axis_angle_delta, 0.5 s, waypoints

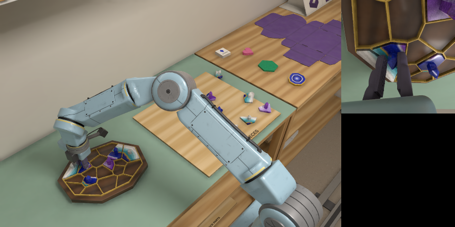R 645 225 44, 0 0 -100, -97 -23 0, 18. Base. Camera -28 478 884, 53 -51 -68, -70 -72 0

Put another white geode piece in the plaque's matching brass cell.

position: -0.4 -1.0 4.7; rotation: 0.00 -0.03 -1.00 3.9
